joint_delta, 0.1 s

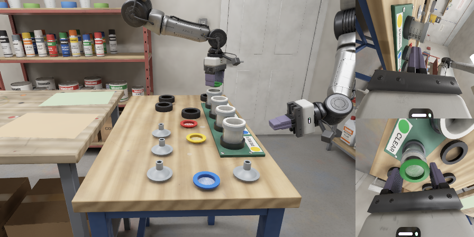R joints -29 28 -78 108 -24 -77 35, -103 -72 984, 0 0 -100, 77 -64 0, 63. L joints -2 22 -47 66 122 -52 -40, 237 54 932, 0 -97 -25, 0 -25 97, 0. Torso joints 708. Base. Camera 870 -251 1210, -93 2 -37, 2 100 0

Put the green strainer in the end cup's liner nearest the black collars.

R499499499497499502501496 L500500500500500500500501 B500500500
